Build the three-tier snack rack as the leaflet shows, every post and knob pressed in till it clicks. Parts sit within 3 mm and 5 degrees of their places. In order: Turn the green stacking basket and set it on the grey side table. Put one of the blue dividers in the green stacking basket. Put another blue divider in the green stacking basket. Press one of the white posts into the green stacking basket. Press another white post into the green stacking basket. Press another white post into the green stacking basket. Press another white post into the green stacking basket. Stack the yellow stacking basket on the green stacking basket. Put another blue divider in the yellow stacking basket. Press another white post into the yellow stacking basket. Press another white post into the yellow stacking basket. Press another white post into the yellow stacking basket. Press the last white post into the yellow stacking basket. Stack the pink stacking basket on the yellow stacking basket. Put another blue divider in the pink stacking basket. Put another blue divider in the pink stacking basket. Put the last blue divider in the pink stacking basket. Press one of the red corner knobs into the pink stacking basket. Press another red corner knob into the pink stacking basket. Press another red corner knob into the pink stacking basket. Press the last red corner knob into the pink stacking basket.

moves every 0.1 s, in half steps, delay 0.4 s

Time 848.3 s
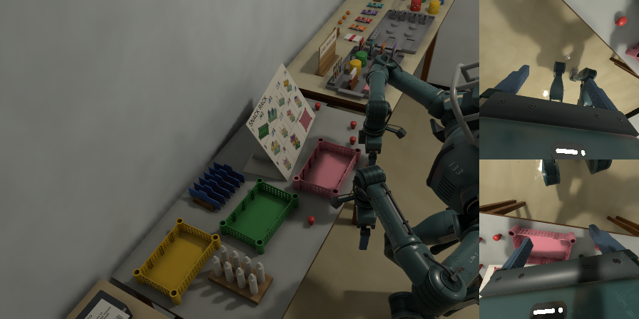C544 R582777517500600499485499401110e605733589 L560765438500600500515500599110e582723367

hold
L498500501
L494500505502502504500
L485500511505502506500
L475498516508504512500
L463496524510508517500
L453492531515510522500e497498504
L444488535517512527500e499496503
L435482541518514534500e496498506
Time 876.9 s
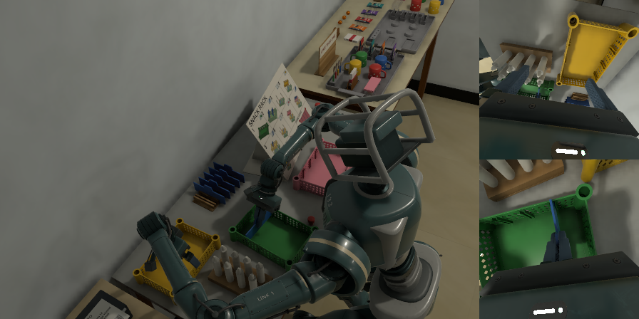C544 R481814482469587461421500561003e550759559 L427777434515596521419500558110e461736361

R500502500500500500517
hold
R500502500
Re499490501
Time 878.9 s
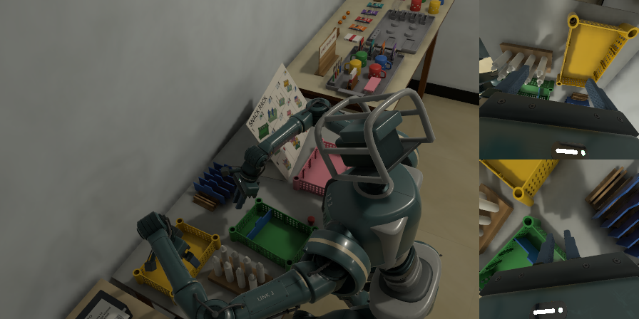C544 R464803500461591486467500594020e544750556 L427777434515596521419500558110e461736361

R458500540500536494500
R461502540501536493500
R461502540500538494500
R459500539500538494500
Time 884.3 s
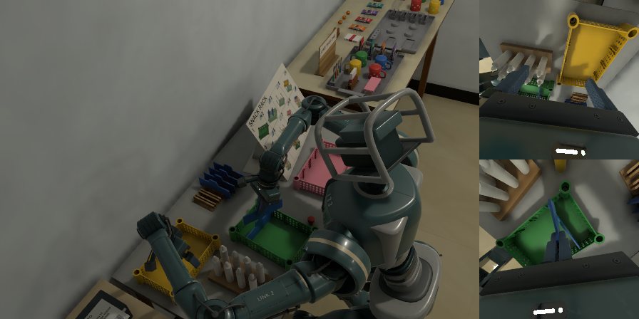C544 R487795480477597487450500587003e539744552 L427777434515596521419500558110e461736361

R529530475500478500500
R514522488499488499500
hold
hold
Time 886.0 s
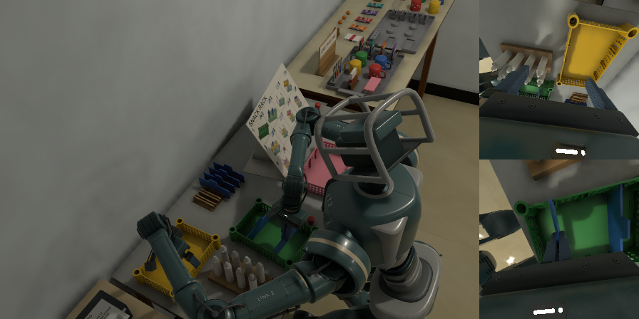C544 R505809463484597479421500561003e535753548 L427777434515596521419500558110e461736361

R500532500
R500550500
R500548500
R500540500
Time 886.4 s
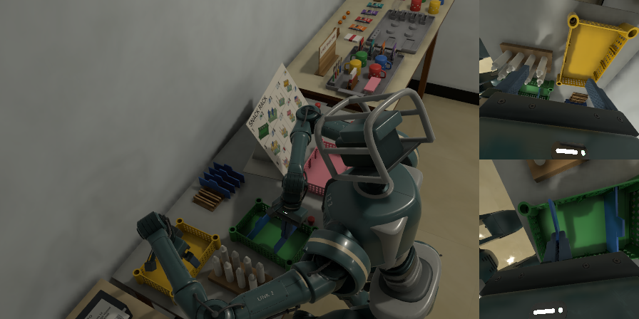C544 R505805463484597479421500561003e534750548 L427777434515596521419500558110e461736361

R500530500
R500516500
hold
hold
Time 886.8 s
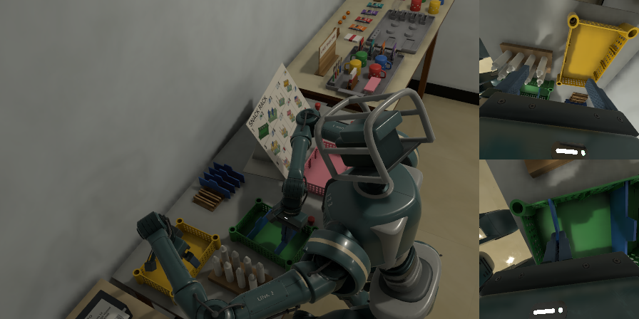C544 R505813464484597479421500561003e535755548 L427777434515596521419500558110e461736361

R500504500500500500517
hold
hold
hold
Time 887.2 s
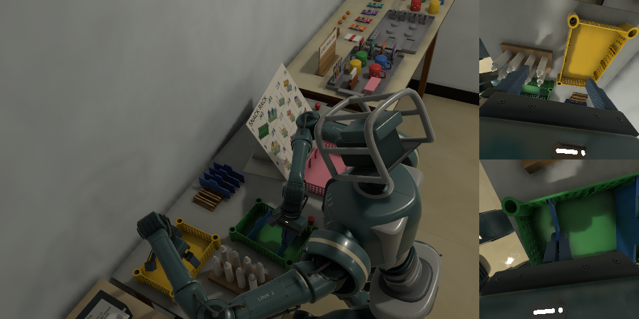C544 R505817463484597479421500561003e535758547 L427777434515596521419500558110e461736361

hold
hold
R499478501
R499442501
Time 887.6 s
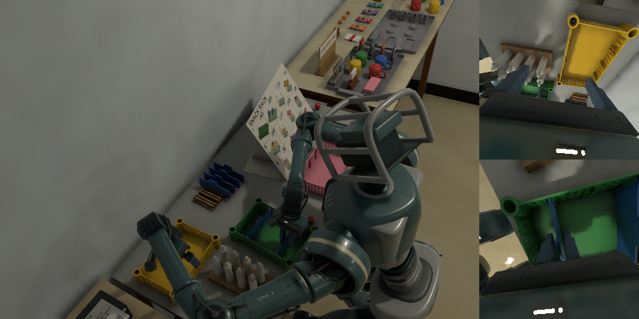C544 R505817463484597479421500561020e535758547 L427777434515596521419500558110e461736361

R488418495496498502514e494448503
R468412482492496506500e492452500
R443424470486494509500
R422444458485494511500
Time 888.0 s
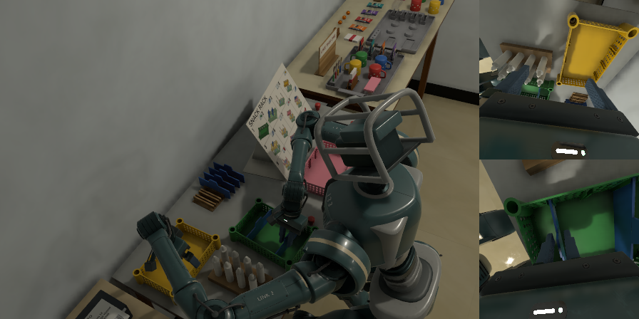C544 R505814464484597479421500561020e535757548 L427777434515596521419500558110e461736361

R406464452485494511500
R401472451485494511500
R406476452485494511500
R412480455486494509500
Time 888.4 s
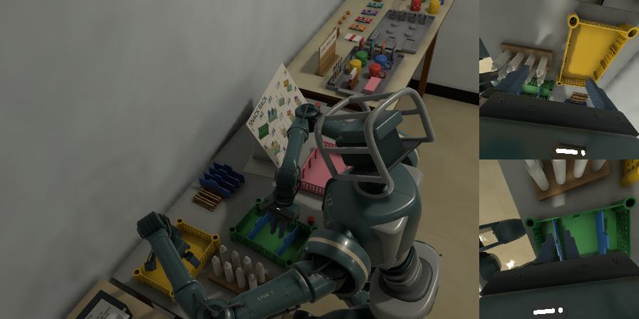C544 R496796459480594472419500559020e533748547 L427776434515596521419500558110e461736361

R425484461488494508500
R441488470490496508500
R462492482495498506500
R484496494
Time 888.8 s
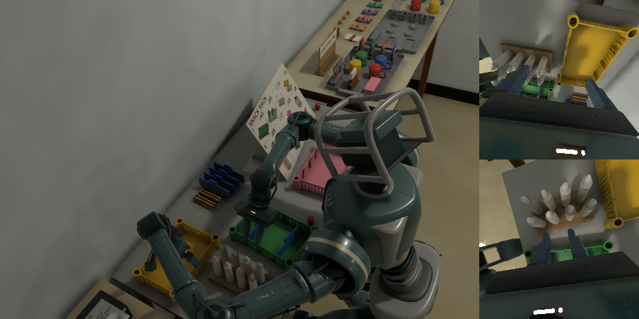C544 R475790449475588461416500555034e526749538 L427777434515596521419500558110e461736361

hold
hold
R500502500
hold
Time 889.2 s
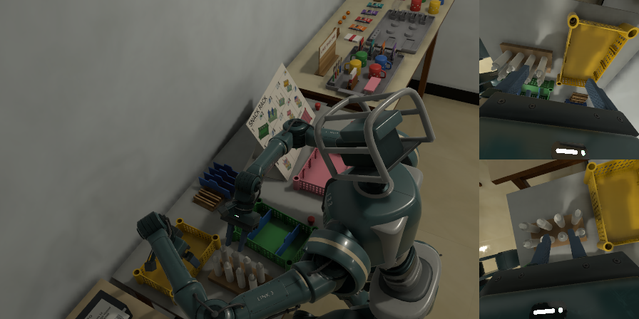C544 R464788443472585455415500552034e521750531 L427777434515596521419500558110e461736361

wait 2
R496512496
R493524493499500499500
R494530495
R497534497
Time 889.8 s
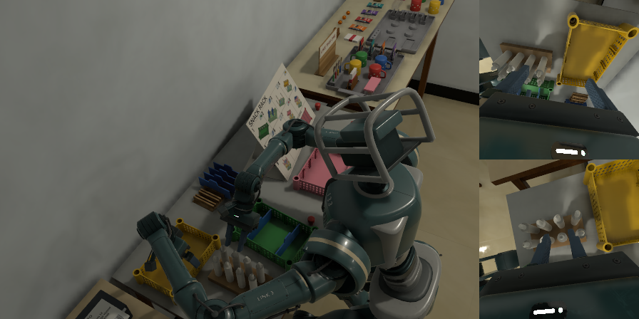C544 R464788443472585455415500552034e521750530 L427777434515596521419500558110e461736361

R499544499
R500552500
R500548500
R500536500
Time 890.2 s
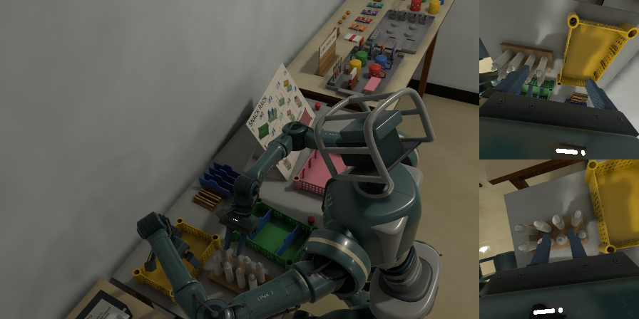C544 R463792442473585455415501552034e521753529 L427777434515596521419500558110e461736361

R500520500
hold
hold
R500498500499500501466
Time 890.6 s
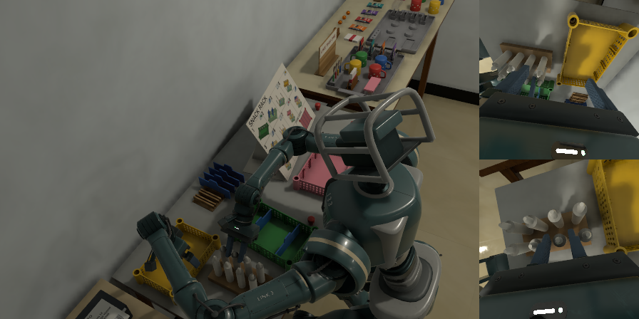C544 R463802442473585455415500552034e522758529 L427777434515596521419500558110e461736361

hold
R500500500
hold
R500496500
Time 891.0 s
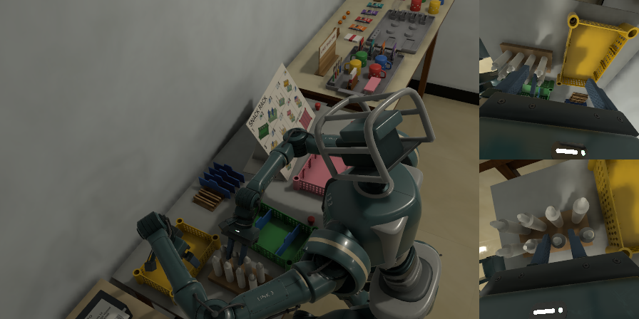C544 R463805442473585455415500552034e522759529 L427777434515596521419500558110e461736361

R500472500
R502442504500498500500
R512426522501488499500
R525424544501478499500
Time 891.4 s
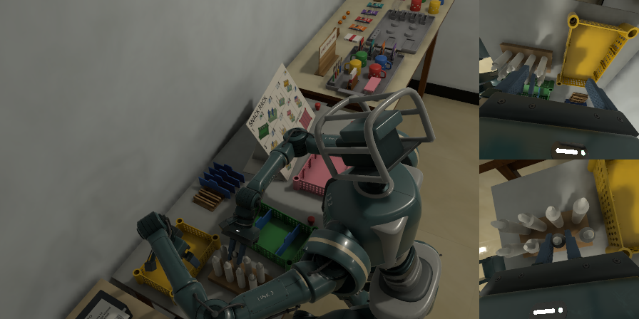C544 R463805442472584454415500552022e522759529 L427777434515596521419500558110e461736361

R534450569500474500500
R537478590500474500500
R518494603500474500500
R493500602501474499500
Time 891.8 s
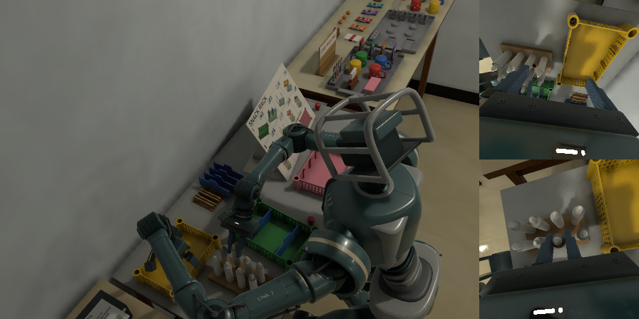C544 R464794444474585454413500549022e522754531 L427777434515596521419500558110e461736361

R472502593501476499500
R461500581500478500500
R463500564500484500500
R471502544500488500500
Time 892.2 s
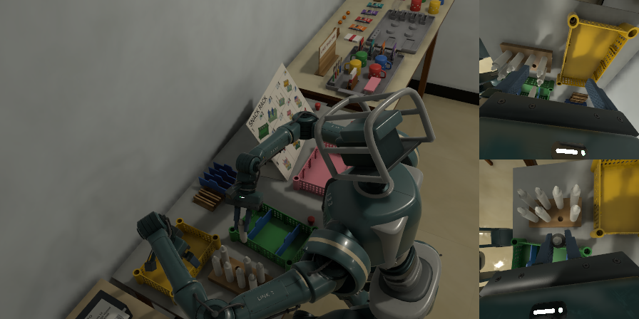C544 R470787462483585450405500532022e531753544 L427777434515596521419500558110e461736361

R483500522
hold
R500500500
R500500500
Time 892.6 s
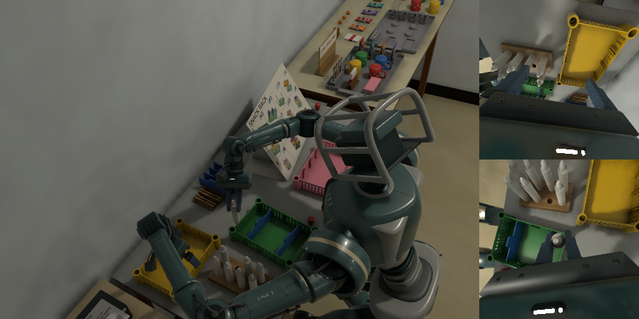C544 R463787480492585447401501517022e533753546 L427777434515596521419500558110e461736361

hold
hold
R497504486
R495508473
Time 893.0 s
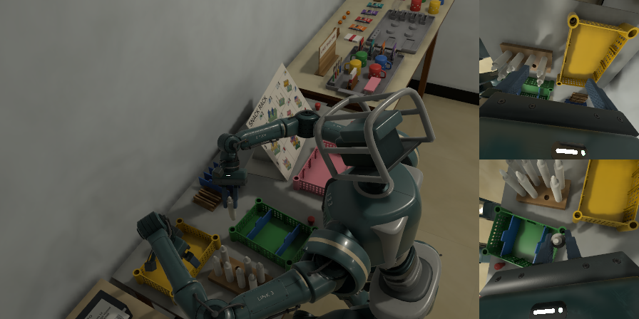C544 R461787483493585447401500514022e532753545 L427777434515596521419500558110e461736361

R494510471
R495508476
R496512483
R498516490
R500520494
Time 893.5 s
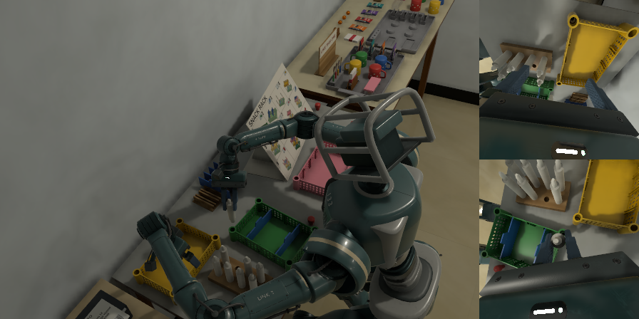C544 R461788480493585447401500514022e531753544 L427777434515596521419500558110e461736361

R500522497
R500520500
R500516500
R500510500
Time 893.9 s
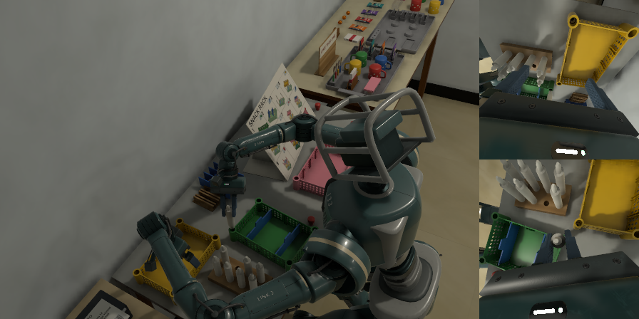C544 R460790476493585447401500514022e529755542 L427777434515596521419500558110e461736361

hold
hold
hold
R500508500
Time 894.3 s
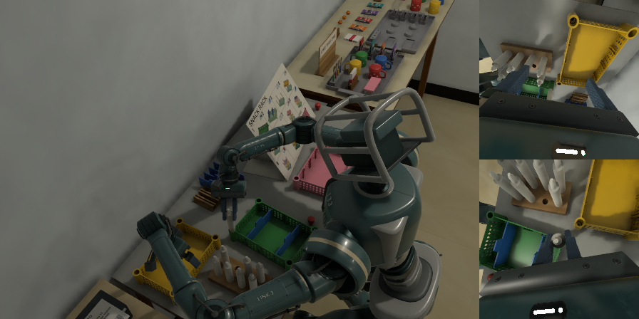C544 R460795476493585447401500514022e530757541 L427777434515596521419500558110e461736361

R500516500
R499520501503500500500
R499518501
R500524503504500498500
R500532503504500498500
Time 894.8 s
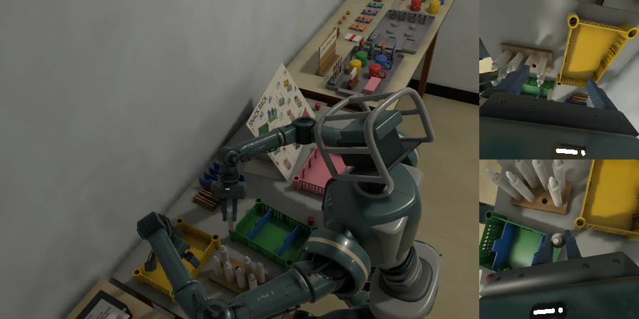C544 R460796476493585447401500514022e530757541 L427777434515596521419500558110e461736361

R500538503
R500540503507500498500
R499542501507500498500
hold
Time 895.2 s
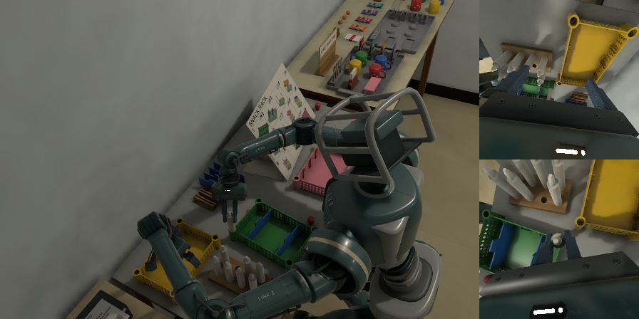C544 R460797476492585448401500514022e530758541 L427776434515596521419500558110e461736361

hold
R499524501504500498500
R499510501503500500500
R500498500
R500490500
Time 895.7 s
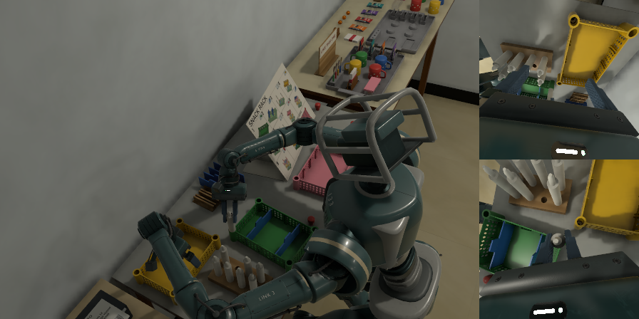C544 R460797476493585447401500514022e530758541 L428776434515597521419500558110e461736361

R500488500500500500500
hold
hold
R500498500500500497500
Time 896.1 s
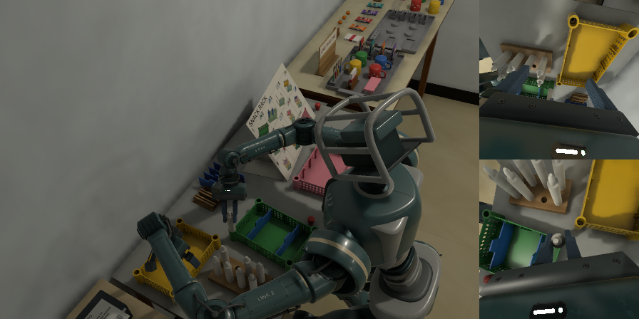C544 R460797476493585447401500514022e530758541 L427777434515596521419500558110e461736361

hold
hold
R501506501
R503510500500500497511
R500508500
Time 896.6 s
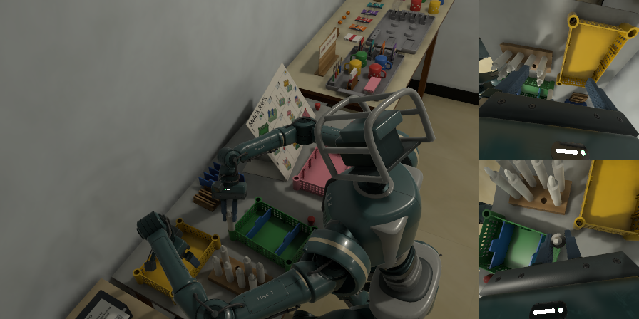C544 R460796476492585448401499514022e530758542 L427776434515596521419500558110e461736361

R500504500
hold
R500498500
R500482500
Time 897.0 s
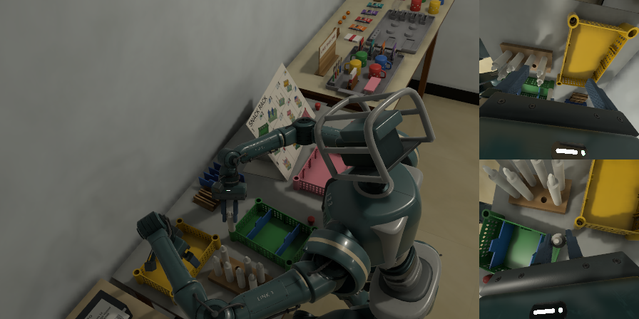C544 R460797476492585448401499514030e530758542 L427776434515596521419500558110e461736361

R500462500
R500446500
R503440494500498500500
R515464462500490500500
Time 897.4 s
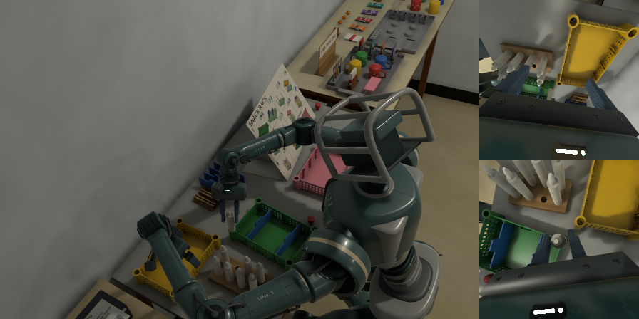C544 R460797476493585448401500514033e530758541 L427777434515596521419500558110e461736361

R525494428500482500500
R531508412500476500500
R531508412500476500500
R533508414500476500500
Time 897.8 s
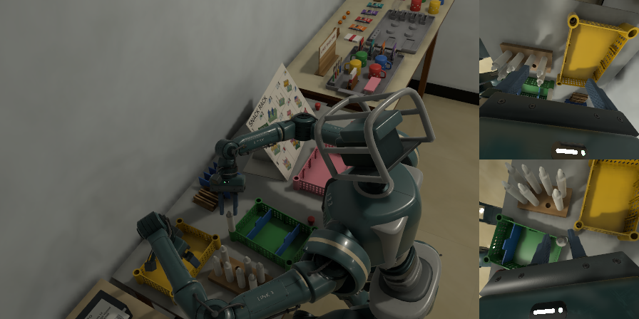C544 R460785475493585448401500512033e529753541 L427777434515596521419500558110e461736361

R531508415500476500500
R530508422499478499500
R525506434499482499500
R519504447500486500500
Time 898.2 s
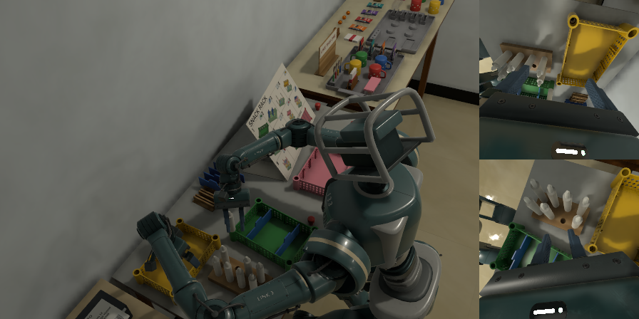C544 R467787456502585447400500495033e524753534 L427777434515596521419500558110e461736361

R514504461500490500500
R508502480
hold
hold
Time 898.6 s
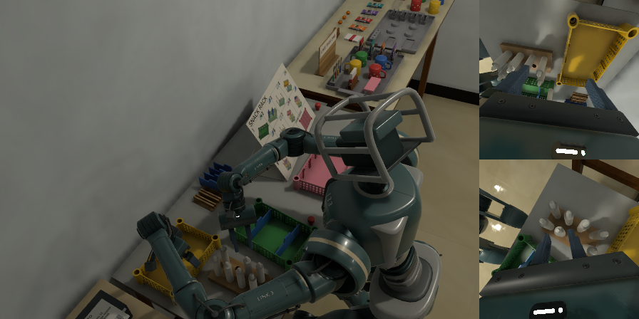C544 R473788440511585448402500479033e518754524 L427777434515596521419500558110e461736361

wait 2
R500524500
R500548500
R499558499
R497556500
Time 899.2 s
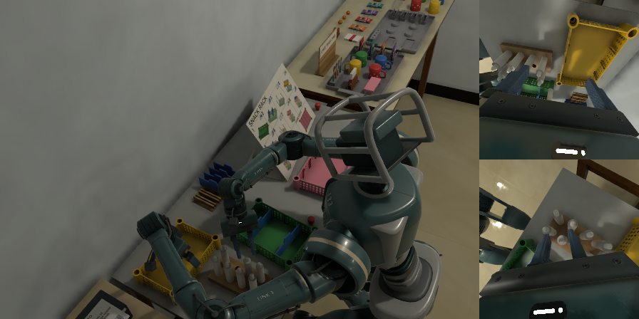C544 R474788436513585449403500477033e517754520 L427777434515596521419500558110e461736361

R500546500
R500536500
R500520500
hold
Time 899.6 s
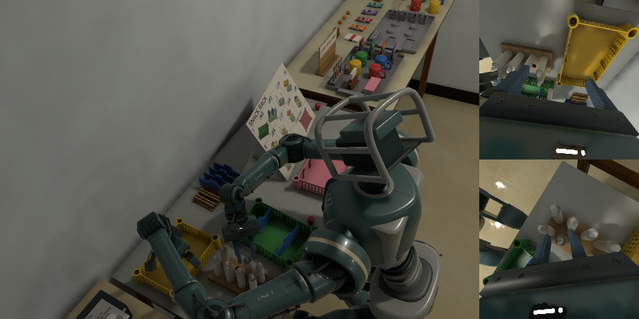C544 R474797436513585449403500477033e518758520 L427777434515596521419500558110e461736361

hold
hold
R499500501500500500466
hold
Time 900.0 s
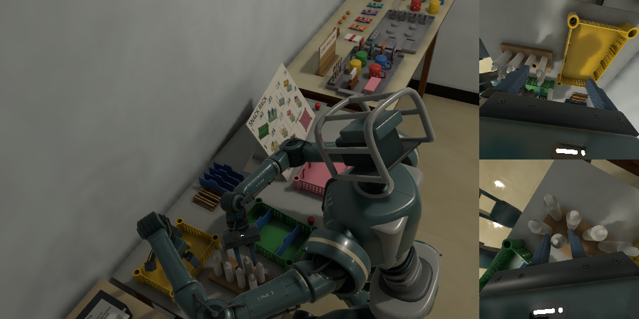C544 R474804436513585449403500476033e518762520 L427777434515596521419500558110e461736361

hold
hold
R500484500
R501456499
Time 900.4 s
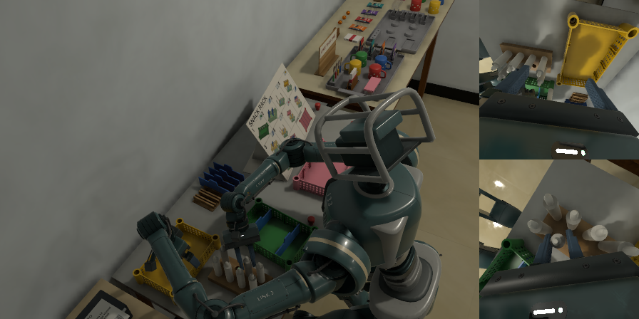C544 R474805436513585449403500476024e519762520 L427777434515596521419500558110e461736361

R507432507500506500500
R518422525500514500500
R532436545500520500500
R550466561500522500500
